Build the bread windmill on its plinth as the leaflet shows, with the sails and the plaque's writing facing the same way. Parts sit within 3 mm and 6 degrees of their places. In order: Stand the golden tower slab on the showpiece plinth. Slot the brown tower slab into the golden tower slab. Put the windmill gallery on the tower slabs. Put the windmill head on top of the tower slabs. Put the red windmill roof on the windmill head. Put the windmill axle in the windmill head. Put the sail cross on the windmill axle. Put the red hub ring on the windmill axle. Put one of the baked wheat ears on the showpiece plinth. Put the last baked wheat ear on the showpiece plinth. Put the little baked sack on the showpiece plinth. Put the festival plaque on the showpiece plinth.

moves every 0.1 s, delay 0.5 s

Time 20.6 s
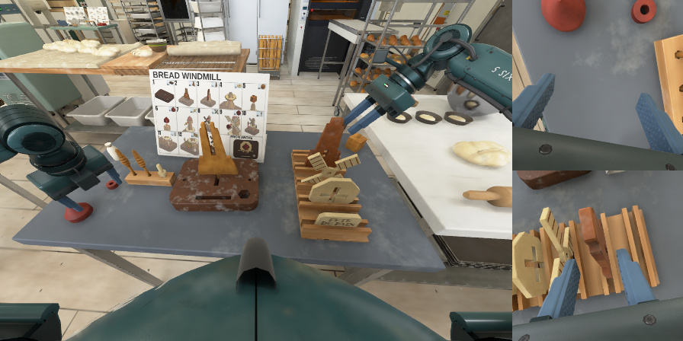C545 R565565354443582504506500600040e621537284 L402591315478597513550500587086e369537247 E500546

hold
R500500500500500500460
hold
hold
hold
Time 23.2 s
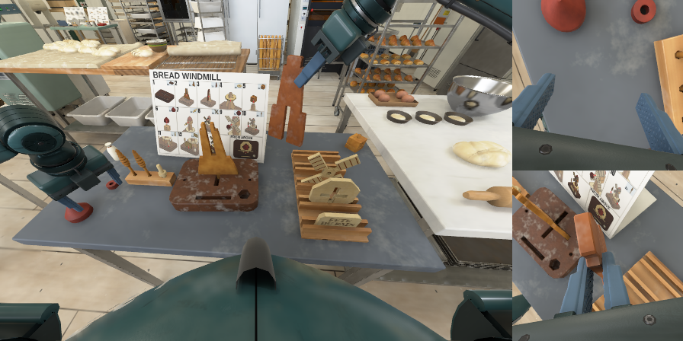C545 R523530349456582537564500577012e604511293 L402591315478597513550500587086e369537247 E500546

R452480492501524500500
R453484492501524501500
R457488493501522501500
R466495494501517500500
R478503496501511500500
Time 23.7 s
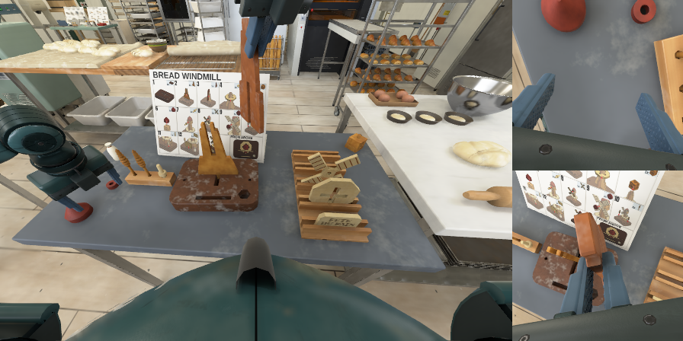C545 R497516345476582552591500542012e574492296 L402591315478597513550500587086e369537247 E500546

R490505498501506500500
R497503500
hold
hold
hold
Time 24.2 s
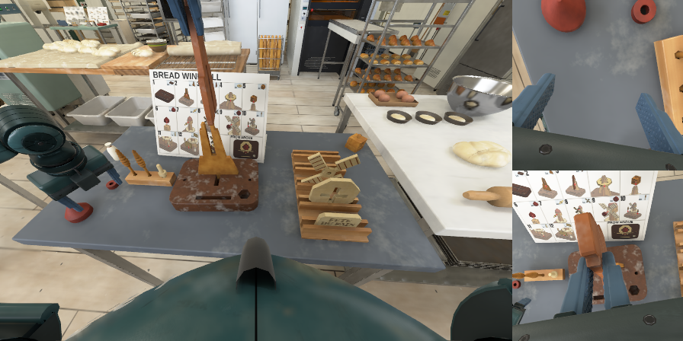C545 R475510341498582557600500504012e544486290 L402591315478597513550500587086e369537247 E500546

R500505500499500501500
R499510501
R499511501499500501500
R499510500
R500513500
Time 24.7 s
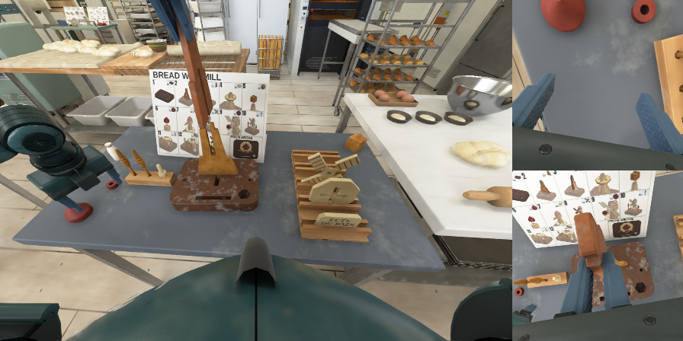C545 R473511341500582557600500500012e542487290 L402591315478597513550500587086e369537247 E500546

R500518499
R500522500e505503504
R500524500
R500526499
R500526499500499500500
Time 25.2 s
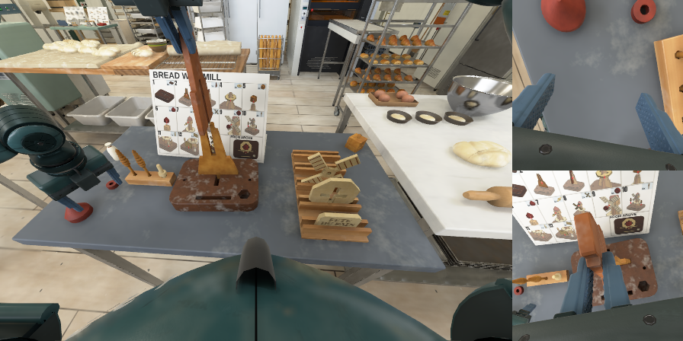C545 R472518341499583556600501500012e544489292 L402591315478597513550500587086e369537247 E500546

R500526499
R501526499
R500525499
R500526500
R500526500
